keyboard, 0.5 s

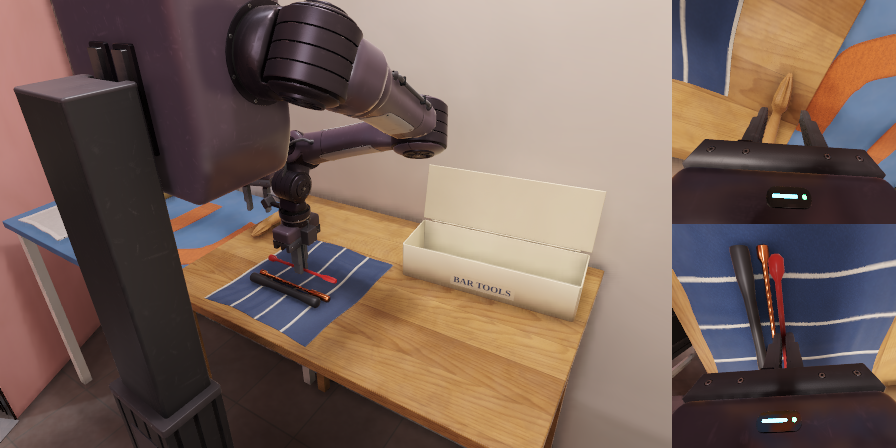R -115 604 917, 0 100 0, 58 0 82, 6. L -249 577 1192, 0 100 -1, -95 0 31, 46. Base. Camera 659, -3 48 88, 100 5 0

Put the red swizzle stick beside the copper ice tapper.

R> a9 f37 w10 e1 z15 L> d17 f2 w30 e11
